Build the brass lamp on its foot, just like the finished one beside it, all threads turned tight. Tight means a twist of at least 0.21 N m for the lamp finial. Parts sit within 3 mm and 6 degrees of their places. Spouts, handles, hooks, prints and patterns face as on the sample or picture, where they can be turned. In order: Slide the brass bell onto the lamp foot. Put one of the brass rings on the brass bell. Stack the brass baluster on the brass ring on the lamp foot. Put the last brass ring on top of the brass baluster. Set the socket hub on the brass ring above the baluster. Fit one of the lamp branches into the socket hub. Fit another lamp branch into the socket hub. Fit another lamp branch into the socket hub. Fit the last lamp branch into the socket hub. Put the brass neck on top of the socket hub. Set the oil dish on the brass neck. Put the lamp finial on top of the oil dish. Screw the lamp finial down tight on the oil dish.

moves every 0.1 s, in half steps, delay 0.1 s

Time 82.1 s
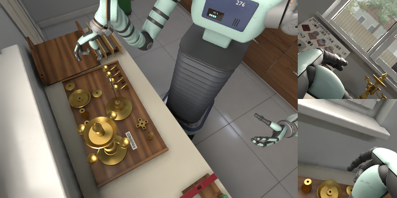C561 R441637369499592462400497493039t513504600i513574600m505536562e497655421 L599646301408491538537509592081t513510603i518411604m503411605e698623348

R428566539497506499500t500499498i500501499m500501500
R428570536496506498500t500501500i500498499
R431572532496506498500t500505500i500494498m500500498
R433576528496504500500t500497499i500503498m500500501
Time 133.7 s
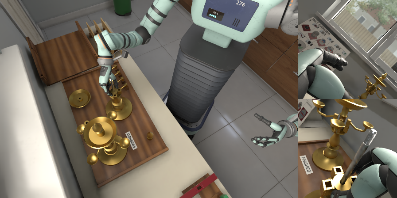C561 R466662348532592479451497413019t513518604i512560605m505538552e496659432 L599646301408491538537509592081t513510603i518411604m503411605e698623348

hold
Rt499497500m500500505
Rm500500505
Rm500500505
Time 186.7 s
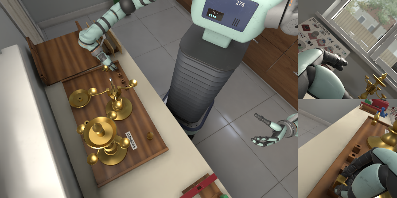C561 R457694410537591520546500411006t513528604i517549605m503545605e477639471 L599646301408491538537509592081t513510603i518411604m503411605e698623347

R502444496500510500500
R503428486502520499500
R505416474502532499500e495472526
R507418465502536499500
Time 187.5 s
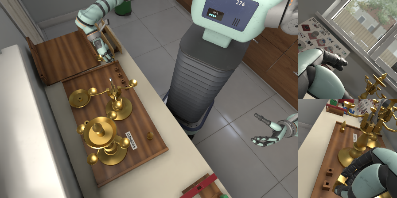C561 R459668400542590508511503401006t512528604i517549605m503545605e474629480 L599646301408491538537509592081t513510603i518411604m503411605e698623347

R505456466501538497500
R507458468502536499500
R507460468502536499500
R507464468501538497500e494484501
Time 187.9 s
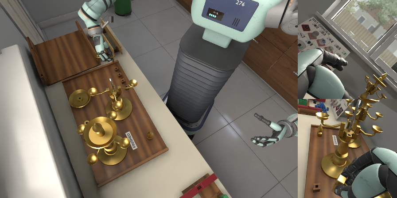C561 R460657390544590496479505402006t512528604i517549605m503545605e472622482 L599646301408491538537509592081t513510603i518411604m503411605e698623347

R507466468501538497500
R507468468501538497500
R507470468502538499500
R508472467502538499500
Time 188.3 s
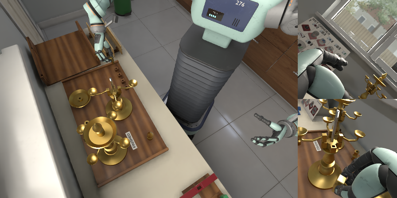C561 R461650383543589484452507413006t512528604i517549605m503545605e470616481 L599646301408491538537509592081t513510603i518411604m503411605e698623347

R508474467501538497500
R508476467501538497500e489494474
R507478465501538497500e488500468
R506482464499538498500
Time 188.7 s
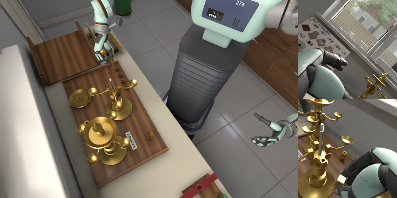C561 R462646376538589475432509427006t512528604i517549605m503545605e468614477 L599646301408491538537509592081t513510603i518411604m503411605e698623347

R507486465499538498500
R508488463500538496500
R510492462500538496500
R507500461501538497500
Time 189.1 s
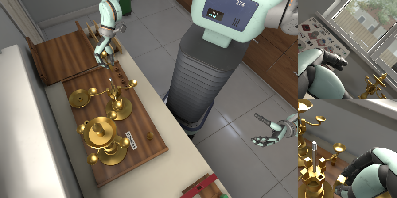C561 R464644366531588464412511453006t512528604i517549605m503545605e465615465 L599646301408491538537509592081t513510603i518411604m503411605e698623347

R507508461501538497500
R507520465499536498500
R508528474499534498500
R503528486499524498500
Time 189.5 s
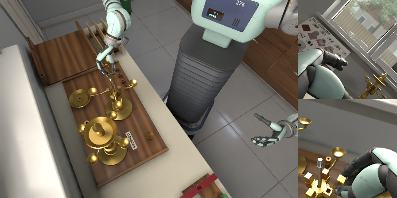C561 R464646358522588457404512476006t512528604i517549605m503545605e464619455 L599646301408491538537509592081t513510603i518411604m503411605e698623348

R502526496499514498500
R502514503
hold
hold
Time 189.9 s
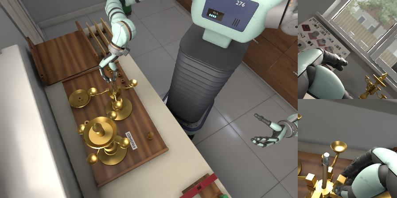C561 R465652355518587454402514488006t512528604i517549605m503545605e465623451 L599646301408491538537509592081t513510603i518411604m503411605e698623348

hold
R498500501498498501500
R498502501496498500500m501496498
R499502503496498500500
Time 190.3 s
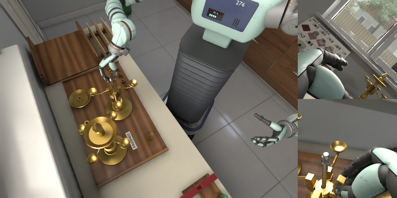C561 R464652355518587454402513487006t512528604i517549605m503545605e466624452 L599646301408491538537509592081t513510603i518411604m503411605e698623348

R499500503
R499500503500498500500
R498500501500496500500
R496500500500488500500
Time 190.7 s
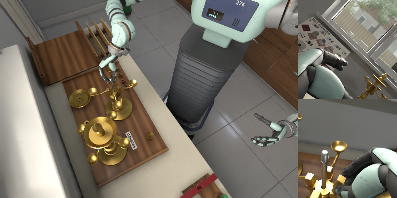C561 R464653355518586453402513486006t512528604i517549605m504546605e466624452 L599646301408491538537509592081t513510603i518411604m503411605e698623348

R494498501502480499500
R492498502501478497500
R491498501499478498500
R492496498500476500500
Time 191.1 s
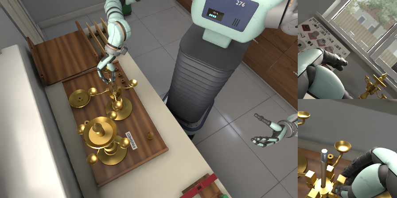C561 R463654355526586456405514472006t512528604i517549605m504546605e465623455 L599646301408491538537509592081t513510603i518411604m503411605e698623348

R495496499500476500500
R495498499504480502500t503514495
R498500497506482506500
R502500496505486513500
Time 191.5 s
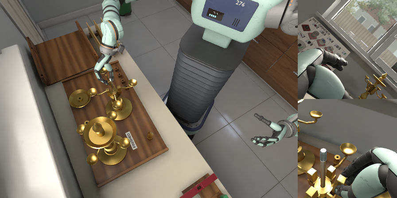C561 R462654355531587462410514458006t512528604i517549605m504546605e465622456 L599646301408491538537509592081t513510603i518411604m503411605e698623348

R507500496505492520500
R506500499504496514500
hold
hold
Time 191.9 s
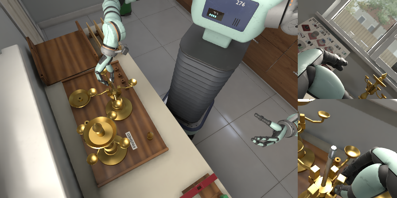C561 R462654354525591467413506451006t513528604i517549605m504545605e465622454 L599646301408491538537509592081t513510603i518411604m503411605e698623347

hold
hold
R501496502
R501490502
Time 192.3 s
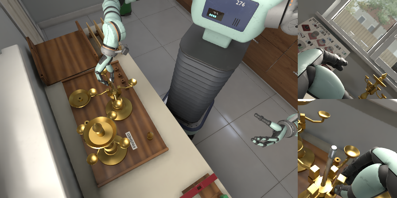C561 R462654354525591467413506451006t513528604i517549605m504545605e465622454 L599646301408491538537509592081t513510603i518411604m503411605e698623347

R500488500
R501486502
hold
hold
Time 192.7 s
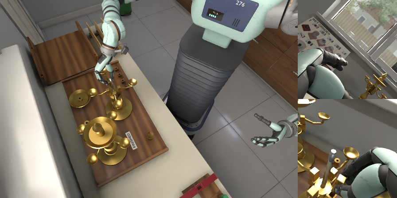C561 R462652354525591467413506452006t513528604i517549605m504545605e465621453 L599646301408491538537509592081t513510603i518411604m503411605e698623348

R499496503
hold
hold
hold
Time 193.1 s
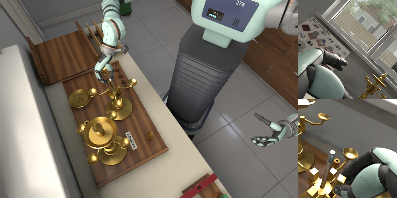C561 R462652354525591467413506452006t513528604i517549605m504545605e465621454 L599646301408491538537509592081t513510603i518411604m503411605e698623348

R503498505496512498500
R505498509493524492500
R506498510494526490500
R505500509495524491500
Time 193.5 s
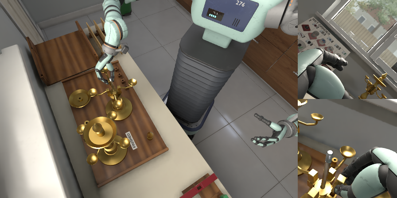C561 R463652355524589461407509464006t513528604i517549605m504545605e465622454 L599646301408491538537509592081t513510603i518411604m503411605e698623348

R507500508495522491500t501514496i500489496m500497499
R506500506496520493500
R504498507497518495500
R503498505497514495500
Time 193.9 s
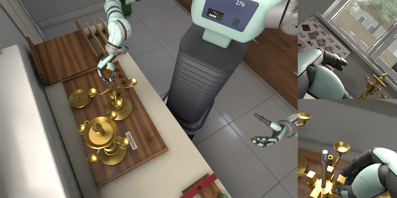C561 R464653355522586455404513477006t512528604i519548605m504546606e465623454 L599646301408491538537509592081t513510603i518411604m503411605e698623348

Rt503514495i498490496m500495498
hold
hold
R502498503503510501500
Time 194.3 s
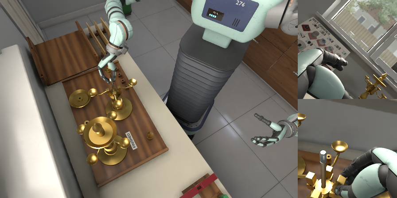C561 R464653356522585453403514481006t512528604i517548605m504546606e466624454 L599646301408491538537509592081t513510603i518411604m503411605e698623348

R505500504504516500500
R504502502
R501502502502498499500
R497500502500488500500
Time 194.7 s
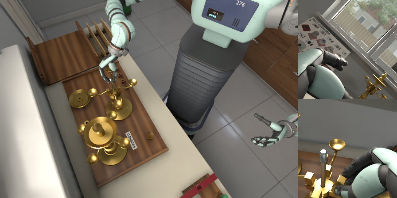C561 R464654356519586453402515488006t512528604i517548605m504546606e466624452 L599646301408491538537509592081t513510603i518411604m503411605e698623348

R494498501500482500500
R492498502500478500500
R491498501500476500500
R493498500500476500500
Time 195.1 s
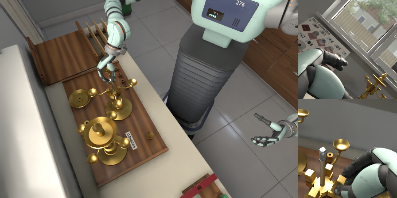C561 R463654356526586457405515474006t512528604i517548605m504546606e466623454 L599646301408491538537509592081t513510603i518411604m503411605e698623348

R493498500500478500500
R495498499502480503500
R498498497505482509500
R502498496507486515500
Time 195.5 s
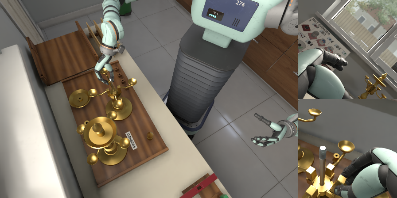C561 R462654355530588464410513457006t513528604i517548605m504546606e465622455 L599646301408491538537509592081t513510603i518411604m503411605e698623348

R505500497506492517500
R503500498503496512500
hold
hold
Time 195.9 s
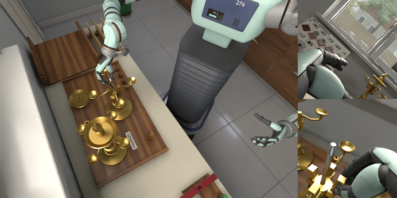C561 R462655354524591467411507454006t513528604i517548605m504545606e465622454 L599646301408491538537509592081t513510603i518411604m503411605e698623348

hold
hold
hold
R502498503
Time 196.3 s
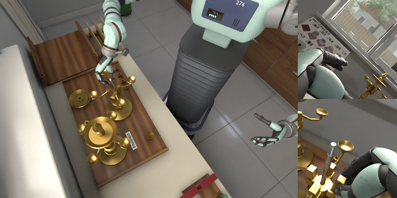C561 R462655354524591467411507454006t513528604i517548605m504545606e465622454 L599646301408491538537509592081t513510603i518411604m503411605e698623348

hold
hold
hold
hold
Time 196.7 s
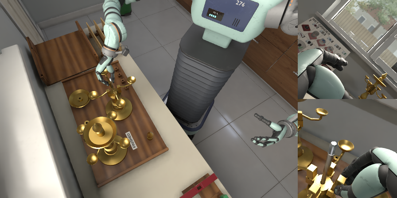C561 R462655354524591467411507454006t513528604i517548605m504545606e465622454 L599646301408491538537509592081t513510603i518411604m503411605e698623348

hold
hold
hold
R504498502501502506500
R507502500503506512500
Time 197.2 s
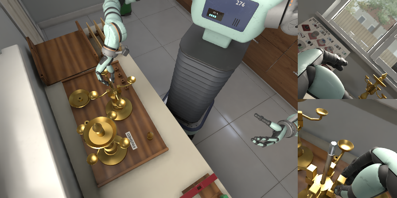C561 R462655355524592467411506454006t513528604i517548605m504545606e465623454 L599646301408491538537509592081t513510603i518411604m503411605e698623348

R507504500505504513500
R504504500504502511500
R504504500504500507500
R504504502
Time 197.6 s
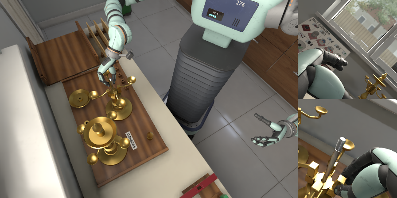C561 R463657354515594469410500457006t513528604i517548605m504545606e466624452 L599646301408491538537509592081t513510603i518411604m503411605e698623348

hold
R499500503
hold
hold
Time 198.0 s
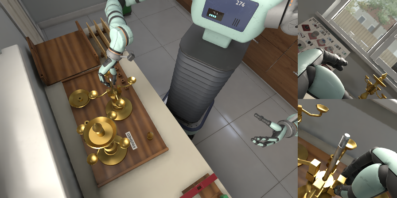C561 R463658354514594471410500456006t513528604i517548605m504545606e466624451 L599646301408491538537509592081t513510603i518411604m503411605e698623348

R501496502
hold
hold
hold
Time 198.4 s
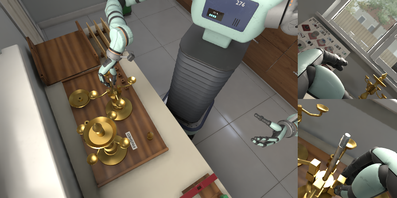C561 R464658354514594471410500456006t513528604i517548605m504545606e466624451 L599646301408491538537509592081t513510603i518411604m503411605e698623348

hold
R499496503499496503500
R498496501499492503500
hold
hold
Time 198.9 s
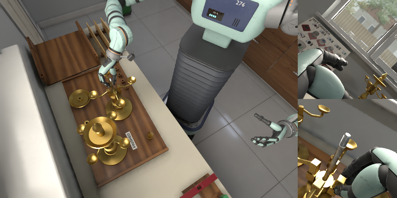C561 R463658354514595471412499453006t513528604i517548605m504545606e466624452 L599646301408491538537509592081t513510603i518411604m503411605e698623348

hold
Rt501507498i500495499m500498499
Rt499500500i500499500m500499500
Rt500499500i500501500m500501500
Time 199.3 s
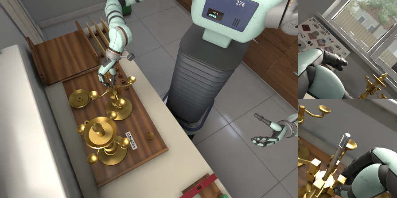C561 R463658354514595471412499453007t513528604i517549605m504546606e466624452 L599646301408491538537509592081t513510603i518411604m503411605e698623348

Rt500499500i500501500m500502500
Rt500499500i500502500m500503500
Rt500498500i500503500m500503500
R501498502t500497500m500503500
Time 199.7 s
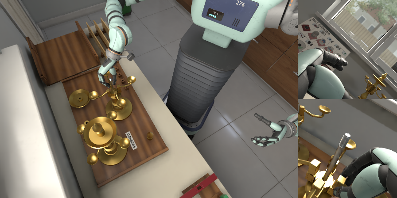C561 R463658354514595471412499453011t512525605i517551606m504548606e466624452 L599646301408491538537509592081t513510603i518411604m503411605e698623348

Rt500498500m500504500
Rt500501500m500505500
Ri500501500
hold
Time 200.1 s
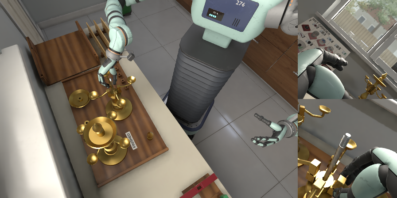C561 R463658354514595471412499453016t512524605i517553605m504553606e466624452 L599646301408491538537509592081t513510603i518411604m503411605e698623348

hold
Rm500500499
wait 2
R499478505t500495500i500505500m500505500
R495458508499498498500t500489500i500511500m500510500
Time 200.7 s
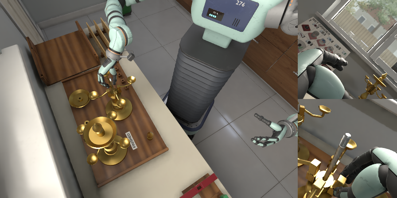C561 R463656354514595471412499453018t512524605i517554605m504555605e465623452 L599646301408491538537509592081t513510603i518411604m503411605e698623348

R489452504499490498500t500486500i500514500m500514500
R478456499499482498500
R466458490499474498500
R456464485498466497500
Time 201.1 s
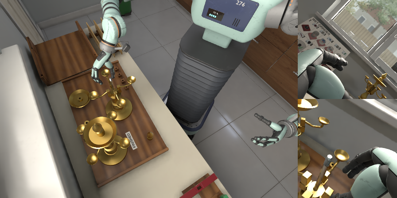C561 R460648354518594472417500445043t512512605i518567606m504568605e464618453 L599646301408491538537509592081t513510603i518411604m503411605e698623348

R452470482496464498500
R454478481495462499500
R458484481496462498500
R461486481496464498500
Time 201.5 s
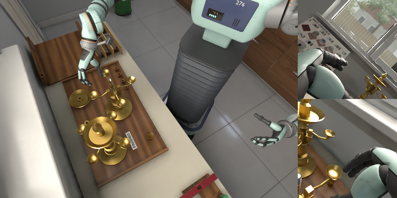C561 R450643350528593476435500424045t512511605i518568605m504569605e463615451 L599646301408491538537509592081t513510603i518411604m503411605e698623348

R461488481499464498500
R459492483499462498500
R459494483499462498500
R458494481499464498500
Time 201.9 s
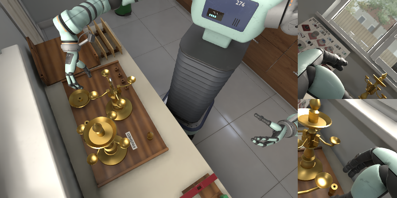C561 R440641345537592486463501407045t512511605i518568605m504569605e464615437 L599646301408491538537509592081t513510603i518411604m503411605e698623348

R466496483499472498500
R477498488499480498500
R486496497498490501500
R496496500
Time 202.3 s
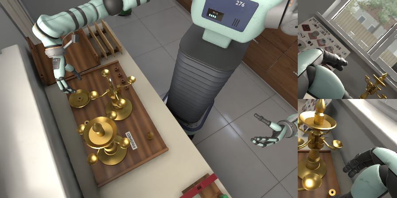C561 R434641342541591491478500402045t512511605i518568605m504569605e466612425 L599646301408491538537509592081t513510603i518411604m503411605e698623348

R499498503501500502500
hold
hold
hold
R501506502e502512496 L501504502e497504495
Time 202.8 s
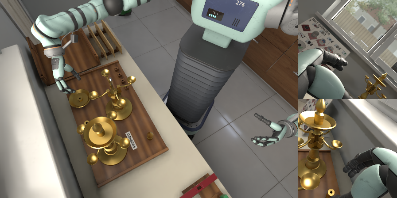C561 R434641342540591492478501402045t512511605i518568605m504569605e466611423 L599646301408491538537509592081t513510603i518411604m503411605e698623348

R502518503e500530496 L501518502e498512492
R501532502e496544498 L501530502e498522489
R500542500e493552497 L500540500e497530488
R500550500e495558499 L498550501502500499500e496536489
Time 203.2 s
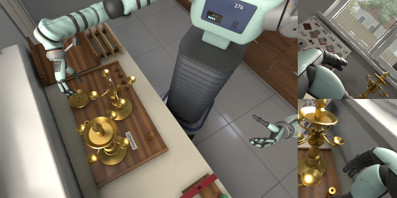C561 R434645342540591492478501402045t512511605i518568605m504569605e466617423 L599651301408491538537509592081t513510603i518411604m503411605e698625346

R499544503502500499500e493552500 L499544503e497534490
R500536504e489550502 L502536503e499532491
R502538503e489554504 L502538503e498534489
R501540502e489554504 L501540502e497536488
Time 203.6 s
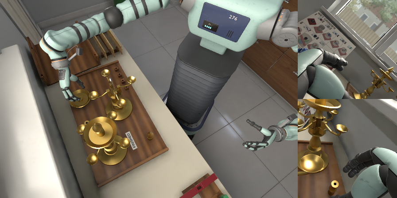C561 R434656342541591493478502402045t512511605i518568605m504569605e464629424 L599661301408491538537508592081t513510603i518411604m503411605e697633344

R501538502e488554503 L500538500e498534489
R501542502e488556503 L501540502e497536490
R501540502e488552503 L501540502e497534490
R501536502e488548503 L501536502e496532489
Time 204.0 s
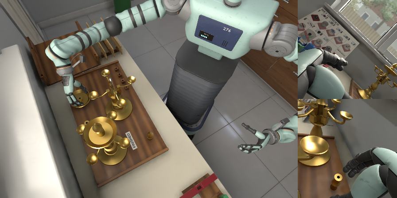C561 R434666341540591493478502402045t512511605i518568605m504569605e461642425 L599671301408491538537508592081t513510603i518411604m503411605e697640342

R502534503e488548503 L501536502e496532489
R502534503e487548505 L501536502e496532489
R499536503e487548505 L500534504e497530488
R499534503e484546505 L500534504e496528486
